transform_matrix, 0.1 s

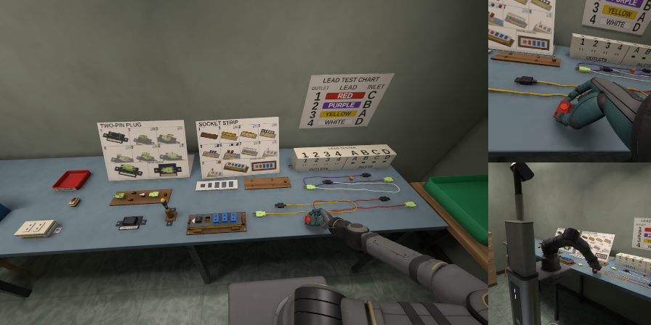R 401 -153 24, 23 54 -81, 92 -39 0, 13, tips 15 22 104, 16 58 106, 6 38 52. Base. Camera 22 152 724, 73 -5 -68, -7 -100 0
matrix: 0.314 0.922 0.229 0.401 0.749 -0.388 0.536 -0.153 0.583 0.003 -0.812 0.024; gripper: 0.013; thumb: 0.015 0.022 0.104; index: 0.016 0.058 0.106; middle: 0.006 0.038 0.052
base: 0.000 0.000 0.000

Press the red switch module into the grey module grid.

matrix: 0.314 0.922 0.229 0.401 0.749 -0.388 0.536 -0.153 0.583 0.003 -0.812 0.028; gripper: 0.001; thumb: 0.018 0.049 0.094; index: 0.017 0.031 0.095; middle: 0.006 0.038 0.053
